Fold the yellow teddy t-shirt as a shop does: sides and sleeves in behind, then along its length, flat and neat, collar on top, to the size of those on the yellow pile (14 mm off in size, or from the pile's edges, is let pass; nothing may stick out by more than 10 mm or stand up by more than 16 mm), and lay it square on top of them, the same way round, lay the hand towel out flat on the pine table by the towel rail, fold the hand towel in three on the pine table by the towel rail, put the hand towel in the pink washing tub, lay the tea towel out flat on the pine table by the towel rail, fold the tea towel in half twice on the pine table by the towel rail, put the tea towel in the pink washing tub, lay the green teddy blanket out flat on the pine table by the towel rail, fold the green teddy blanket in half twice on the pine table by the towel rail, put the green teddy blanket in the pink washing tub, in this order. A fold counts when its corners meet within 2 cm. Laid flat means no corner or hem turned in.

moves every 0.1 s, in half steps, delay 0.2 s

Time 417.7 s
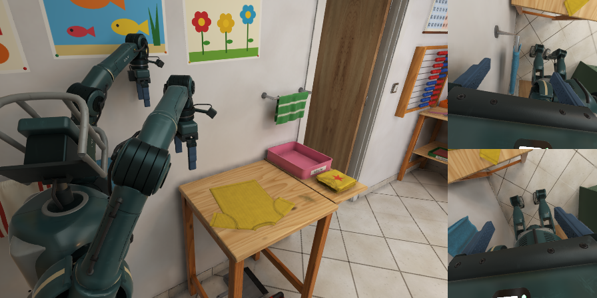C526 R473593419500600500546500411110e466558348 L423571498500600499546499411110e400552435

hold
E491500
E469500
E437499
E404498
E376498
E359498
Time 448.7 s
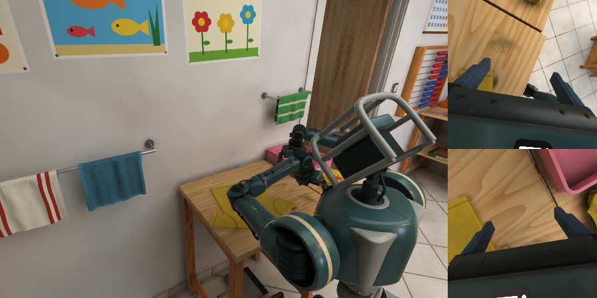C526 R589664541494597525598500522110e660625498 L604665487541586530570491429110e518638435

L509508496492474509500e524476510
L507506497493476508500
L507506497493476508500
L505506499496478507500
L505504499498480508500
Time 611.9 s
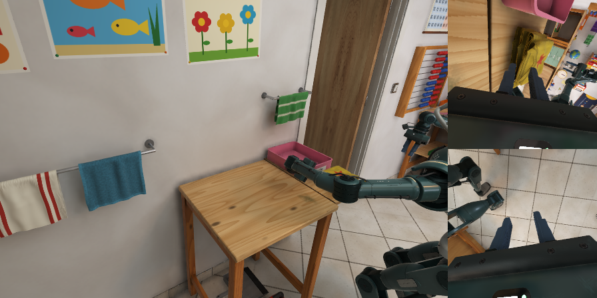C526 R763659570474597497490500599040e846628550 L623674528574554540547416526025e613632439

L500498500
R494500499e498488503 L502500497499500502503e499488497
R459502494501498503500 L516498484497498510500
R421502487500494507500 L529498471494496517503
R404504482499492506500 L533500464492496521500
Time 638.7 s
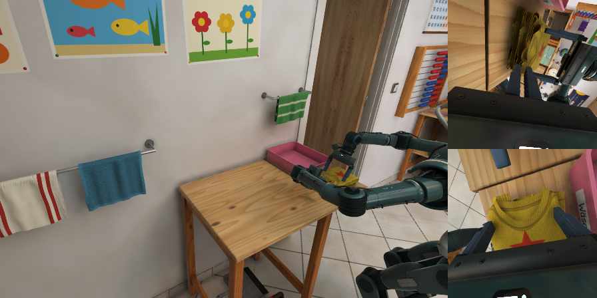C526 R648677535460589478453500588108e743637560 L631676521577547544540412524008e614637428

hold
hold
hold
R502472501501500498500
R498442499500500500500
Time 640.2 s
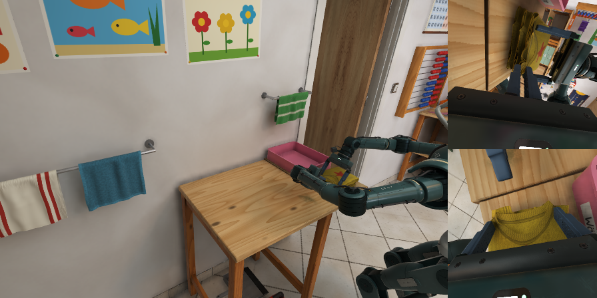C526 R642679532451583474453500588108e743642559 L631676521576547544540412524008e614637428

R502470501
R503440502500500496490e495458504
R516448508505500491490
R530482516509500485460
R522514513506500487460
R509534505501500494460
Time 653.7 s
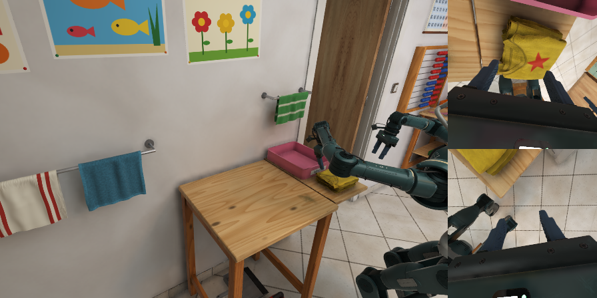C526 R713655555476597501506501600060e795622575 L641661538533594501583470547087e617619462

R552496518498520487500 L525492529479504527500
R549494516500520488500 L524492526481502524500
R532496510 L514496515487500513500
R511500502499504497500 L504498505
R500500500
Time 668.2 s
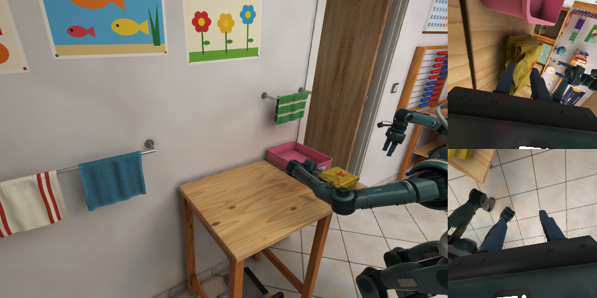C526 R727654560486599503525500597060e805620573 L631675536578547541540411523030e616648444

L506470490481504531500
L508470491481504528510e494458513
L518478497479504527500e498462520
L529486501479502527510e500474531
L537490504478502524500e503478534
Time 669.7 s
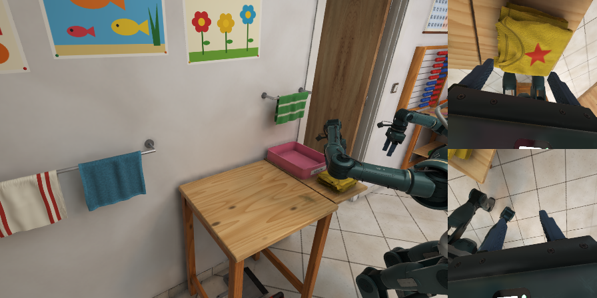C526 R727654560487599503525500597060e805620573 L651661535521597491586486549104e620624470

L507498500e506490509
L500500500500500500500
hold
hold
hold
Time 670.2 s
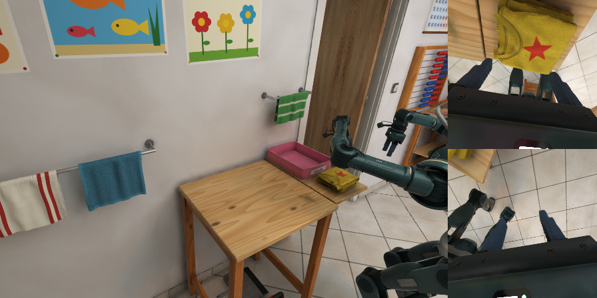C526 R727654560487599503525500597060e805620573 L655659535510598481588500548104e624617477

L521516477505498503500
L541530455510498506497
L550536444515498507500
L549534446515498507500
L549534446513498506500
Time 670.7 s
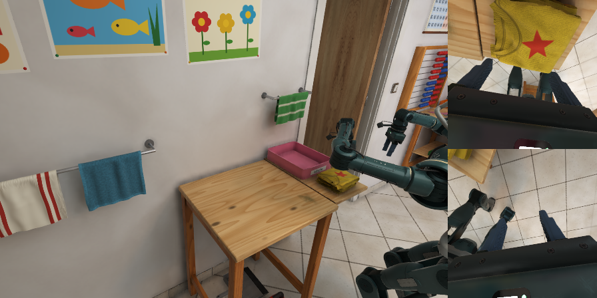C526 R727654560486599503525500597060e805620573 L659662531507599485587501549101e622618473

L547538449510498506500
L531550467509498505500
L513562487505498503500e495518492
L505570496503498502500e496524495
L503566499
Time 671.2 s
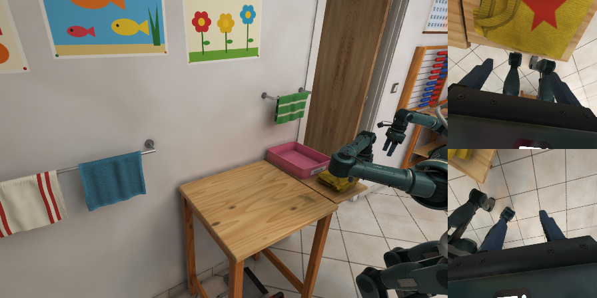C526 R727654560486599503525500597060e805620573 L671673518501600498586500551101e618623467

L500556504502500501500
L495542509
L495524509
L495508509
L498500508
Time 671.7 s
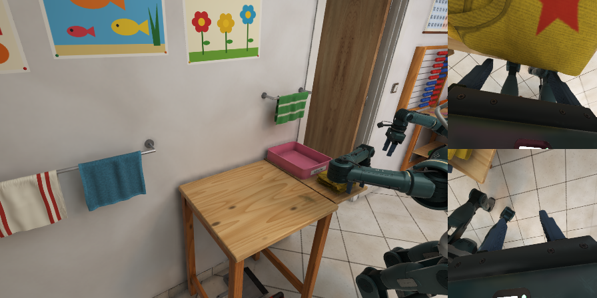C526 R727654560486599503525500597060e805620573 L671689519500600500586500551101e618630467

L497498505
L497498505
L496500507
L496500507
L496500507
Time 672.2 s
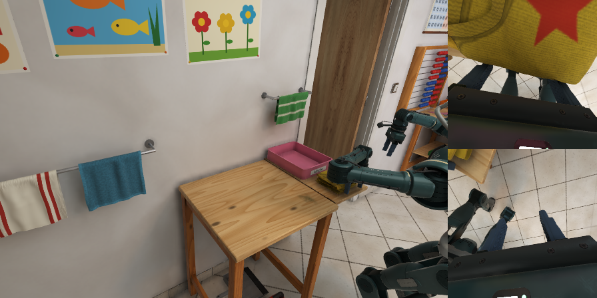C526 R727654560486599503525500597060e805620573 L671689520500600500586500551101e619630467

L497500505
L498500508
L498500508
L496500507501500498497
L497500505
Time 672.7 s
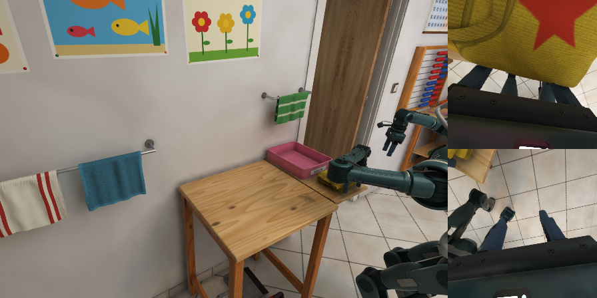C526 R727654560486599503525500597060e805620573 L670689522500600500586500551101e619630468

L497500505500500500500
hold
hold
hold
hold
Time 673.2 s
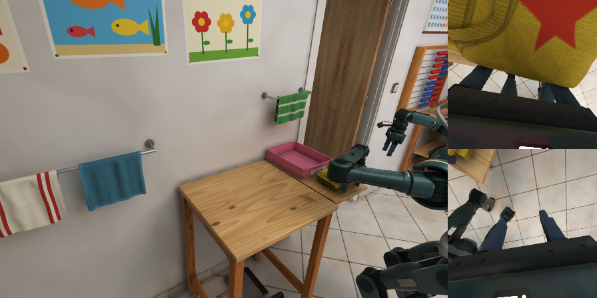C526 R727654560486599503525500597060e805620573 L669689523500600500586500551098e619630468

hold
L507496488
L512488477
L507462481498500499500
L500436493495500497500
L496422500493500496500
L492422505493502496503e504460505
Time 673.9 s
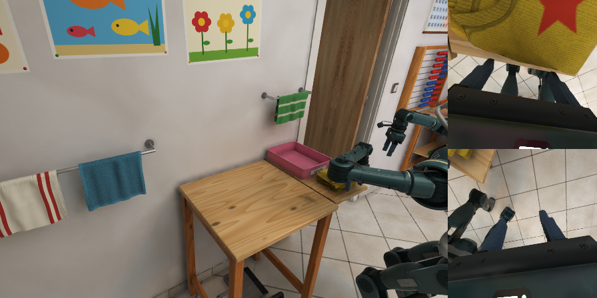C526 R727654560486599503525500597060e805620573 L670684520501600499586500551098e618629467

L477430519491502495500e502466504
L460438532490504494500e507472511
L450444540490504494500
L453448539491504495500
L471466525
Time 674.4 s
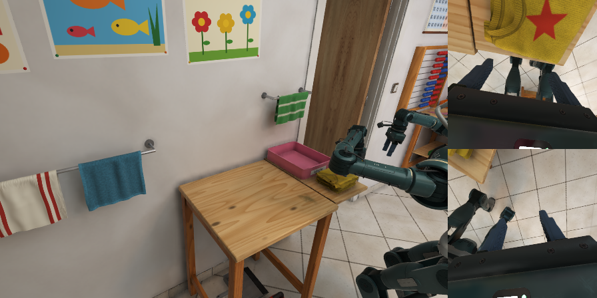C526 R727654560486599503525500597060e805620573 L664665525506599491587500550101e619620468

L490488508497502501503
L500500500499500502500
hold
hold
hold
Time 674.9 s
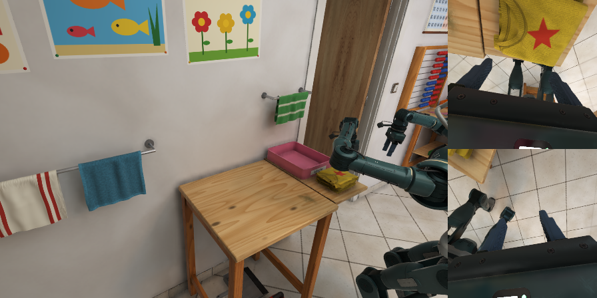C526 R727654560486599503525500597060e805620573 L659659529507599487587500548104e621617471

R466506510495510501490 L510506495503500502491
R435510519490522501480 L521512489507500504483
R421514522486526501500 L523516488509498505500
R421512522485526502483 L523516488507498504485
R422512525486528503500 L526514488508498502500
R422512525487528502489 L526514488510498503491
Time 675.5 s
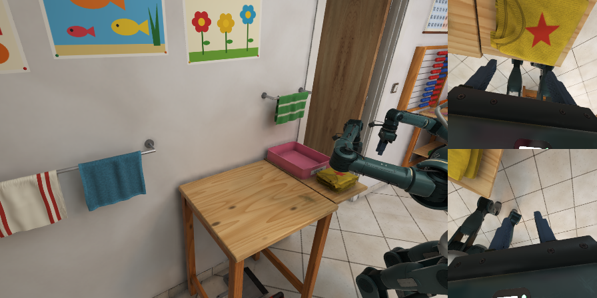C526 R715655563486599498536507593040e795621575 L662661527504600492587500549087e620618470

R421512522487526502500e435498496 L524514487509498505500
R419514521488526504492 L524516487507498504493
R414520516488530504500 L522520490505498503500
R405530506487534506495 L519524495505498503493
R400536503489534507500 L518526497505498503500
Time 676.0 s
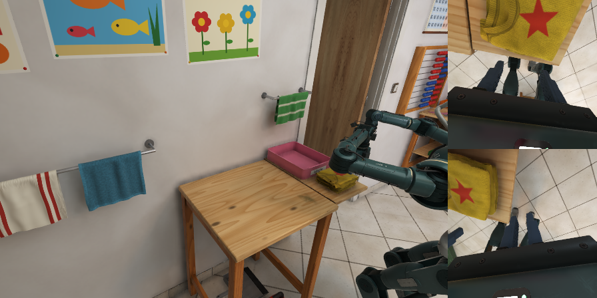C526 R694659570483598488557520580013e777622574 L669665524500600499586500550063e620619469

R403536502490534505494 L518526497505498503493
R403534502490534505500 L518528497506498501500
R406536501490532508500 L515530498506498501500
R436540498494522506500 L507538500
R471544494 L503548502
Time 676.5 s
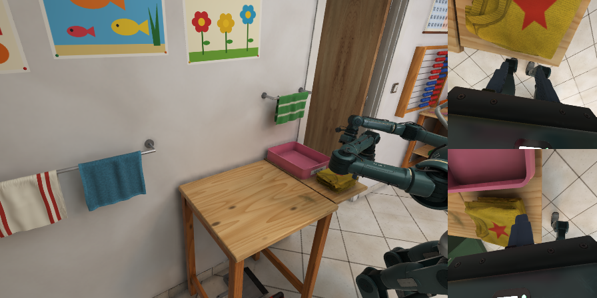C526 R669667571474595483577531555000e756627568 L674672523497600504585500552049e620621471

R487546494e493516496 L499552502e500520504
R490546494 L499548502e499516502
R491538495 L497530505
R496534495 L494512510
R499532497 L493500512
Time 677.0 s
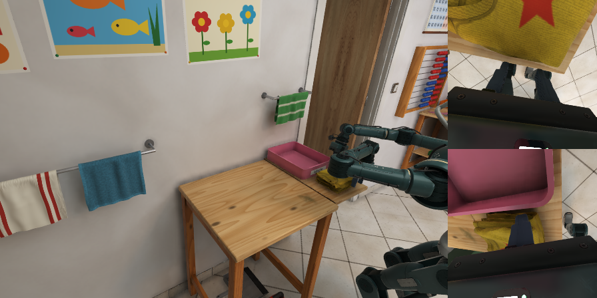C526 R659679569471594483582534547000e749632564 L675684523497600506585500553049e620626471

R499528497 L494498510
R498518499 L496498507
R500506500
hold
hold
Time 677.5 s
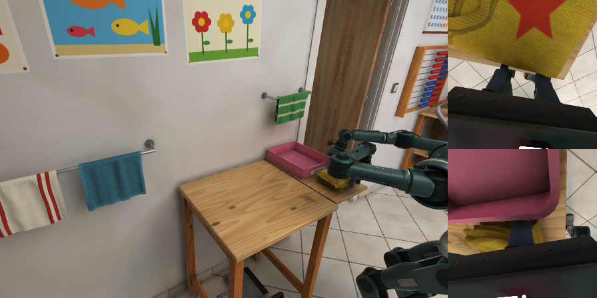C526 R658687569470594483582534547000e748636563 L674685526497600506585500553049e620627472

R501500498
R502500497
R501500494
R501500494
R501500494
hold
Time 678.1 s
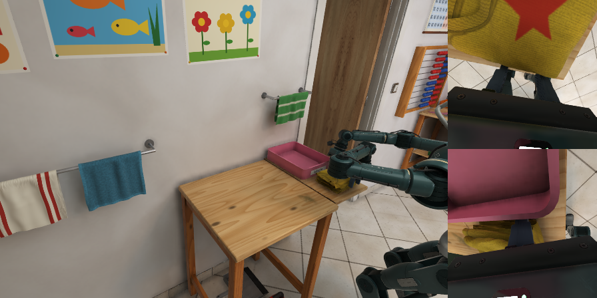C526 R659687568470594483582534547000e749636564 L674685526497600506585499553049e620627472

R503500495
R501500494
R501500494
R501500494
hold
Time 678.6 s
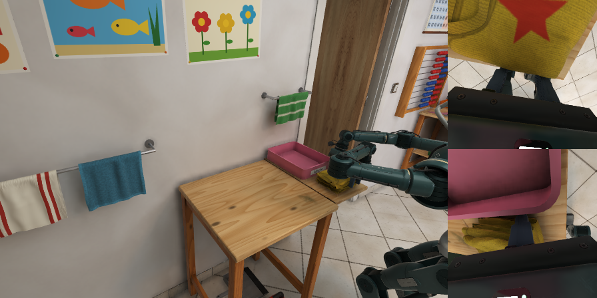C526 R659687567470594483582534547000e750637564 L674685525497600506585500553049e620627472

hold
hold
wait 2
R498496508 L505500491
R498488515 L510494483499500502510
R509462517 L505470484497500498500
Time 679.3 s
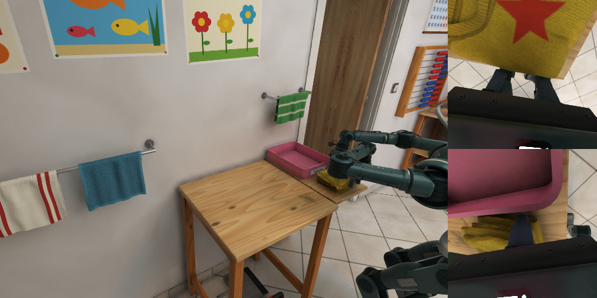C526 R659687566470594483582534547000e750637564 L674685525497600506585499553049e620627472

R522436513 L495448492493502496515
R527422514 L490438497493504496500
R531424511500500500510 L491440499493504496509
R553442501502496497507e544466524 L484454507491502495500
R579464494505492491509 L477468514491500495506
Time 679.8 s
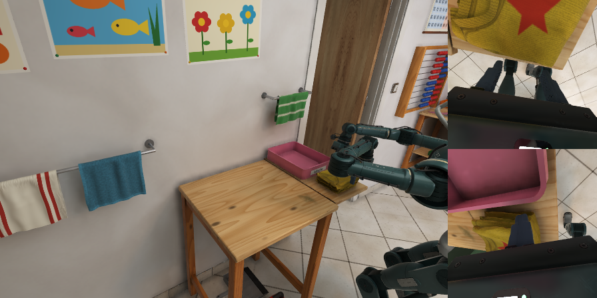C526 R663675570470594483581534547000e753631566 L674676523499600502586500551069e620623470

R590474491506490490500 L474474519492502498500
R591472489506488490508 L473474518494502499507
R590472486506488490500 L474476517495502497500
R590472486504488489512 L473476518493502496507
R592474488504490489500 L474476519493502496500e506482509
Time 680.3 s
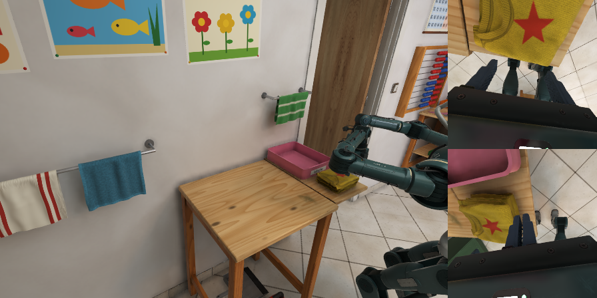C526 R682663568477596486580527554004e769625573 L668666526503600495587500550090e620620471

R591474489506490490511 L474474519495500497507e506482509
R592472488505488491500 L474474517495500497500
R584472488503490490500 L475476515495502497500
R552484494502494492500 L484486511496502500500
R517496499e514492499
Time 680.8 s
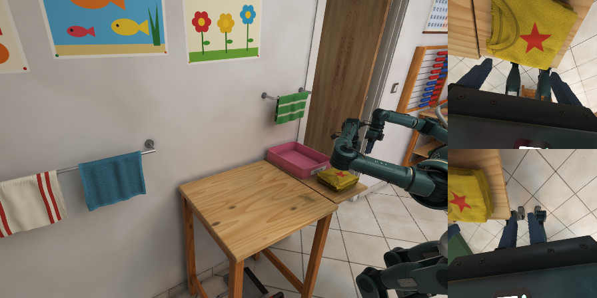C526 R706656565486598490576517563020e787621575 L661659531507599490587499549104e621617472

hold
hold
L507514500505500503478
R500500500 L513526501510500503460
L514532499511500504461
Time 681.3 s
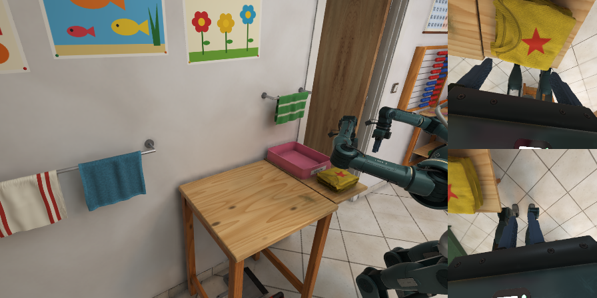C526 R713654564489599491574514565020e791619575 L659658532507599487588500548104e622616473

L514530499510500506460
L517530499510500506460
L516532500510500506467
L513542501
L512552500
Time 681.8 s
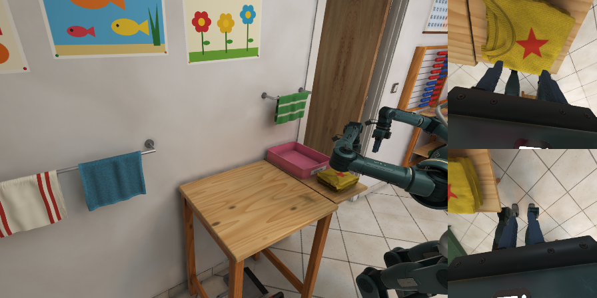C526 R713654564490599491574514565020e791619575 L662665532502600497588500548064e621619472

L507550500
L503542499
L500540500
L500538500
L500522500
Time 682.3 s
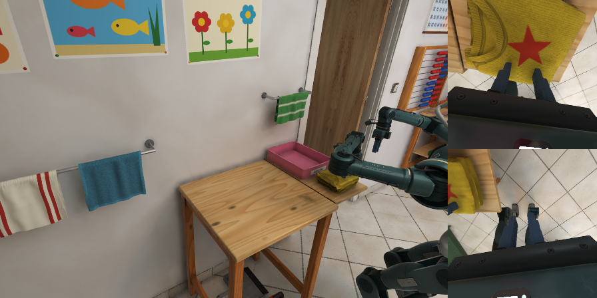C526 R713654564490599491575514565020e791619575 L665677532500600499588500548040e621625473

hold
hold
hold
L499474502e499482497
L496448507e502466501
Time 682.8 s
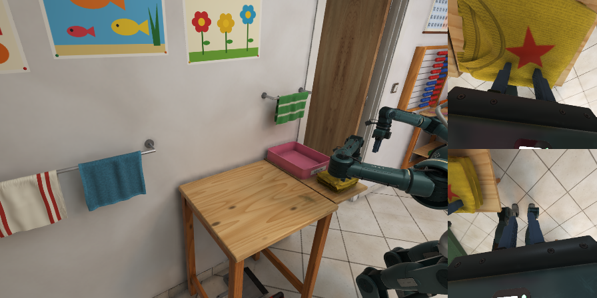C526 R713654564490599491574514565020e791619575 L665681532500600499588500548040e621627473

L486456531502500501500e508478514
L476484551e512496523
L481516540e509508517
L492532516
L499536502
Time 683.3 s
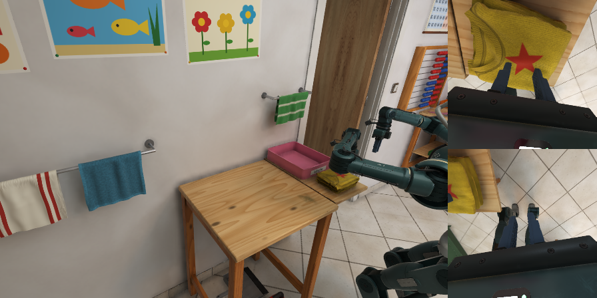C526 R713654564490599491574514565020e791619575 L662675539500600500588500548040e622623475

L500534500
L501524498
L500510500
hold
hold
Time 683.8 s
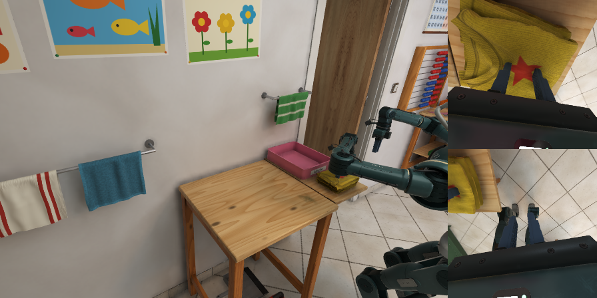C526 R713654564490599491574514565020e791620575 L661682540500600500588500548040e623626476

L501474498
L498446503
L485456528
L473486549
L480514537
L493532515e502508504
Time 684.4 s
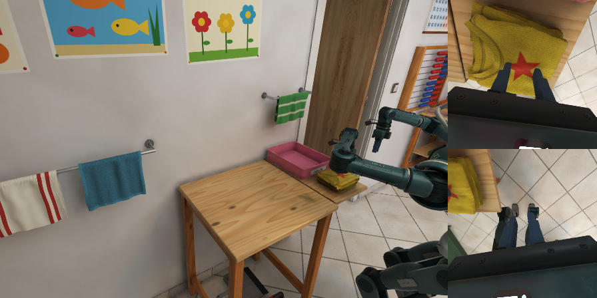C526 R713654564490599491574514565020e791620575 L660674542500600500588500548040e624623478

L499538502
L500536500
L501524498
hold
hold
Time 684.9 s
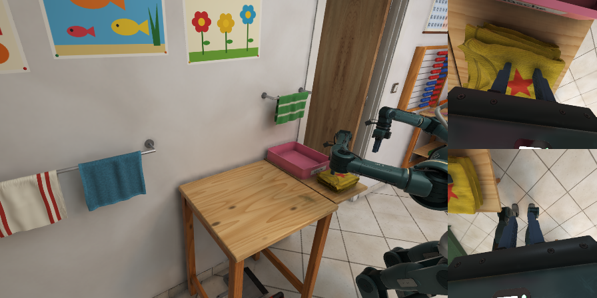C526 R713654564490599491574514565020e791620575 L657681547500600500588500548040e625626480

hold
L499476497
L495448497498500499503
L473456498500500500503
L448482497
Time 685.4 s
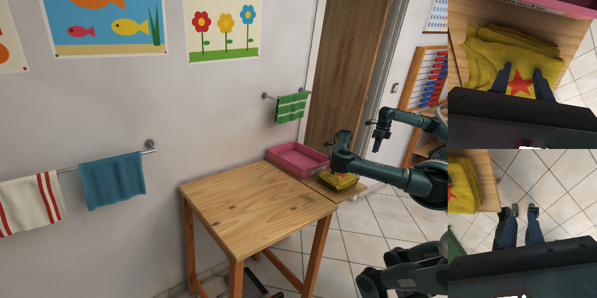C526 R713654564490599491574514565020e791620575 L657678547500600500588500548040e625625480

L435498496
R500500500 L438504495
L461516495e492500486
L487530499
L500538500
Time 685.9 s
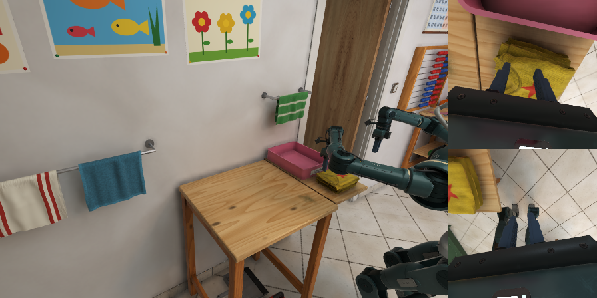C526 R713654564490599491574514565020e791620575 L644675546500600500588500548043e622624475

L500538500
L500524500
hold
hold
hold
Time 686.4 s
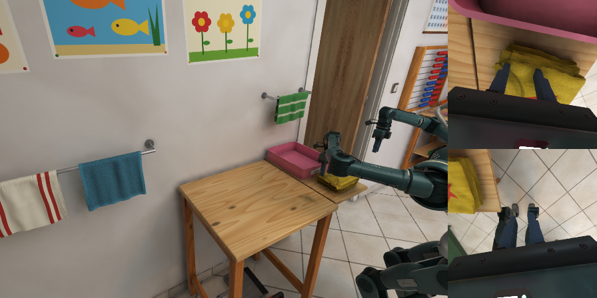C526 R713654564490599491574514565020e791620575 L643682546500600500588500548043e622626475

L501472498
L503442495498500499521
L518434483495500497500
L534442467491500495538
L541448459490500494500
L541450459489500496540
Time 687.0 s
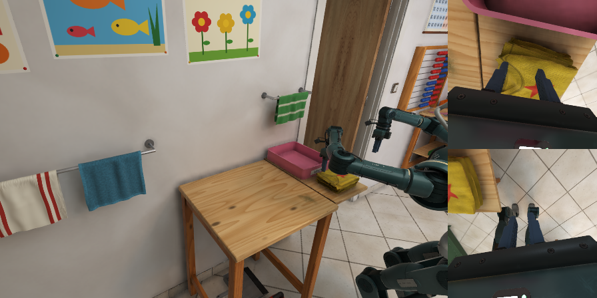C526 R713654564490599491574514565020e791620575 L645673544501600499588500548055e622623474

L541450459487500494500e500474496
L540454461488500493500e500474496
L524472475
L508490491
hold
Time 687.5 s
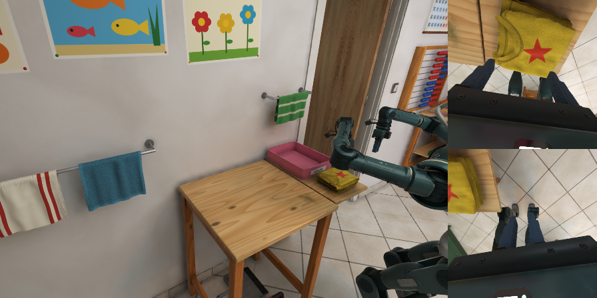C526 R713654564489599491574514565020e791619575 L656659534506599489588500548100e622616473

hold
hold
B500501500
B500502500
B500504500
B500506500
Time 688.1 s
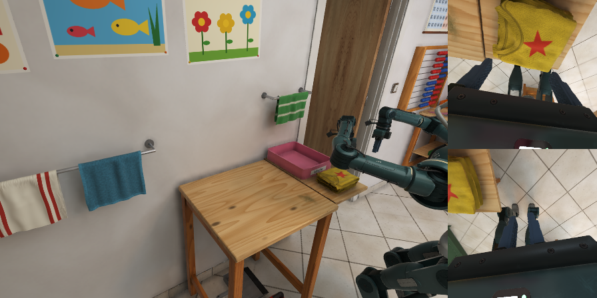C526 R713654564490599491574514565020e791620575 L657658532507599488588500548104e622616473

B500508500
B500509500
B500511500
B501513500
B501514500
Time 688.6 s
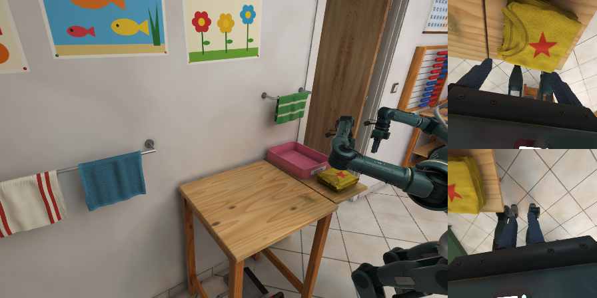C526 R710654562490599491574514565020e788620573 L654658531507599488588500548104e619616471

B500515500
B500517500
B500519500
B501520500
B501522499
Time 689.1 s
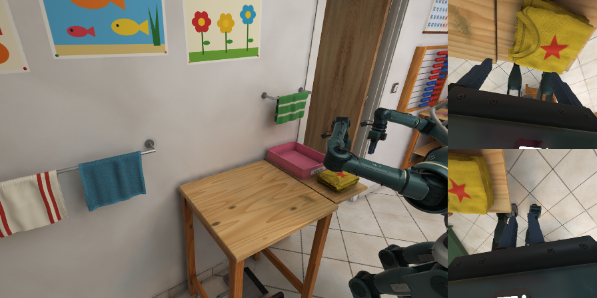C526 R703654558489599491574514565020e780620568 L646658526507599488588500548104e610616466

B500523499
B500525500
B500526500
B501527500
B501528500
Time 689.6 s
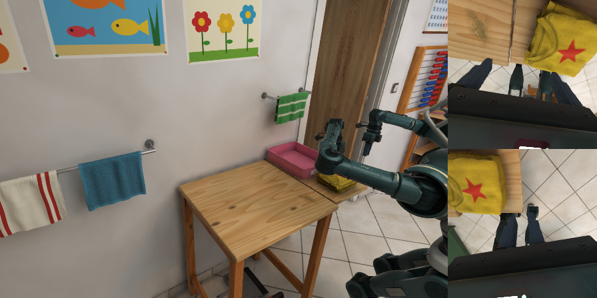C526 R693654552490599491575514565020e771620563 L637658521507599488588500548104e602616461

B501529500
B500531500
B500532500
B501533500
B501534499
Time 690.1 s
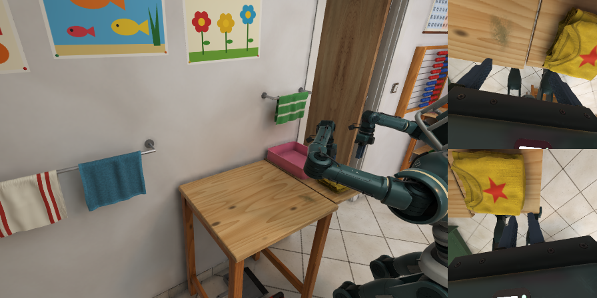C526 R680654545490599491575514565020e758620555 L623658513507599488588500548104e588616453

B501535499
B501536500
B501537500
B501537500
B501538500
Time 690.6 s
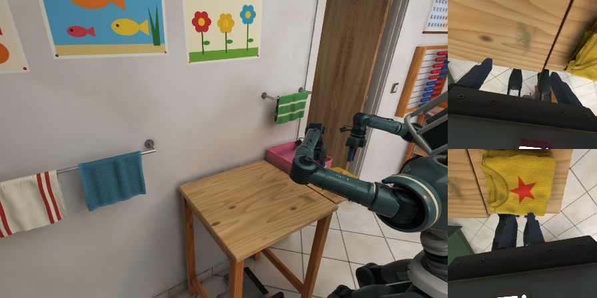C526 R664654536490599491575514565020e742620546 L607658504507599488588500548104e572616444

B500539500
B500540499
B501540499
B501540500
B501540500
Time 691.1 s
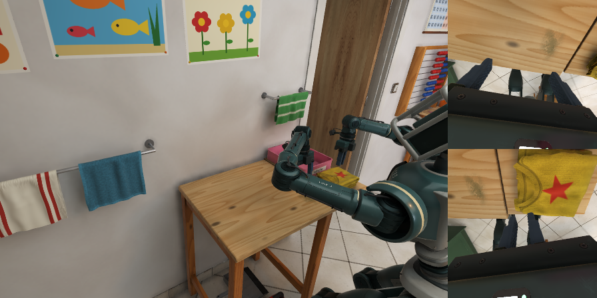C526 R646654525490599491575514565020e724620536 L589658494507599488588500548104e554616434

B501541500
B501541500
B501541500
B501542499
B501542499
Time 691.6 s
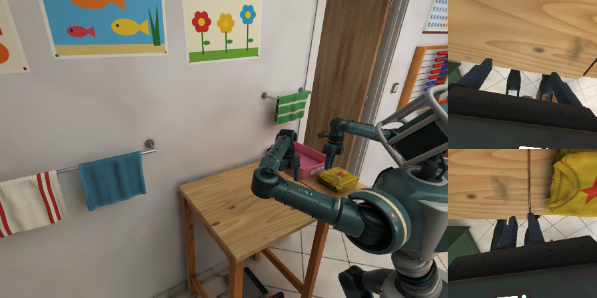C526 R627654514490599491575514565020e705620525 L570658483507599488588500548104e535616423

B501541500
B501541500
B500541500
B500541499
B501541500
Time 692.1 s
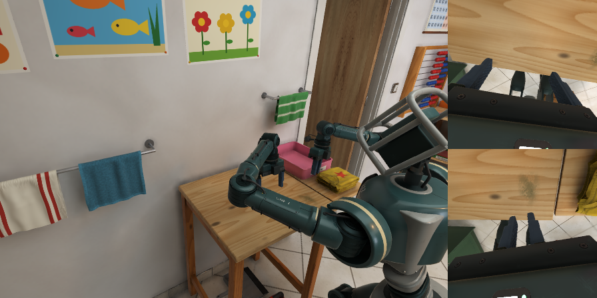C526 R607654504490599491575514565020e685620514 L551658472507599488588500548104e515616413

B501540500
B501540500
B501539499
B501539499
B501538500
